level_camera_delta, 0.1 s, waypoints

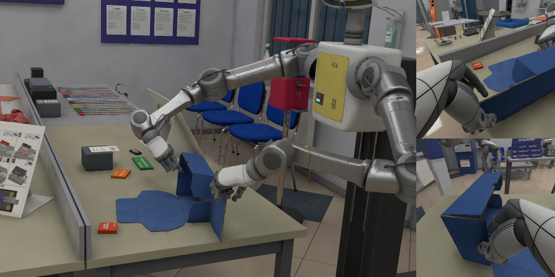R -69 568 1740, 60 79 10, 18 -1 -98, 0, tips 17 41 133, 18 59 134, 7 49 67, -11 47 60. L 78 525 1393, -6 85 52, 100 6 2, 21, tips 14 -24 134, 17 -77 135, 7 -47 80, -11 -43 72. Base. Camera 667, 1 25 97, 100 -5 0

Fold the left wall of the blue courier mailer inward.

R499501501500500500500t505537479i508465479m500500501r500500500 L500503500500500500496t501499500i499504500m500499500r500499499 B500501500
